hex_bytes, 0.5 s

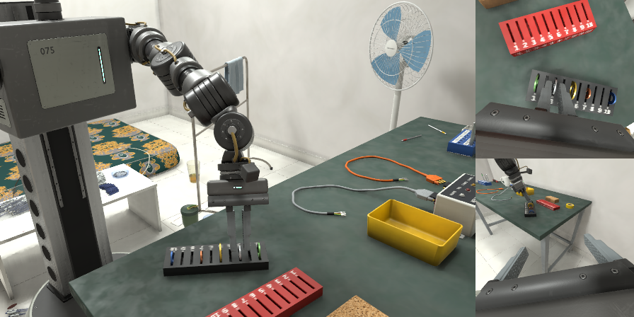R -487 358 531, 93 29 -21, -12 -30 -95, 110. L -8 427 598, 2 91 -42, -100 -1 -6, 13. Camera 469, -1 39 92, 100 3 0

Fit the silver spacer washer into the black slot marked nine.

8008008018008008000007FB80A813800800800E09
